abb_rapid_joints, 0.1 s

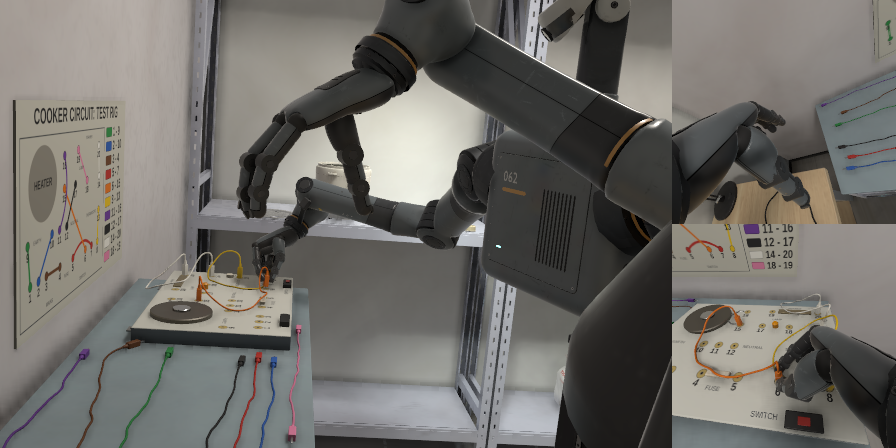R joints -21 54 45 73 90 -76 -5, 328 -694 58, 18 57 -81, 87 -47 -14, 0, tips 13 36 123, 24 55 125, 6 44 64, -13 42 57. L joints 63 71 -31 124 71 -97 60, 547 184 372, 0 0 -100, -100 0 0, 96, tips 17 13 122, 29 -106 123, 6 -107 125, -18 -107 121. Torso joints 690. Base. Camera 769 811 468, -37 -91 -17, -93 36 8
T_ROB_R: MoveAbsJ [-20.6,54.3,44.9,72.6,90.1,-75.9,-4.8], vmax, fine, tool0;
T_ROB_R: g_MoveTo 0.0;
T_ROB_R: Set_thumb [13.1,36.5,122.9];
T_ROB_R: Set_index [24.1,54.5,124.9];
T_ROB_R: Set_middle [5.6,44.5,63.8];
T_ROB_R: Set_ring [-13.4,41.6,57.2];
T_ROB_L: MoveAbsJ [63.4,70.6,-30.9,124.4,71.1,-97.0,60.2], vmax, fine, tool0;
T_ROB_L: g_MoveTo 96.0;
T_ROB_L: Set_thumb [16.9,12.7,121.9];
T_ROB_L: Set_index [29.1,-106.0,123.5];
T_ROB_L: Set_middle [5.6,-106.9,124.6];
T_ROB_L: Set_ring [-18.0,-107.0,121.0];
Set_torso [689.8];
Set_base [0.0,0.0,0.0];

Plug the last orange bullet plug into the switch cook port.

T_ROB_R: MoveAbsJ [-20.8,55.2,43.5,73.5,88.5,-75.6,-3.0], vmax, fine, tool0;
T_ROB_R: Set_thumb [20.1,63.5,110.9];
T_ROB_R: Set_index [22.2,27.5,109.9];
T_ROB_R: Set_middle [5.6,45.2,63.5];
T_ROB_R: Set_ring [-13.4,42.6,56.2];
T_ROB_L: MoveAbsJ [63.5,70.5,-31.1,124.3,71.0,-97.0,60.2], vmax, fine, tool0;
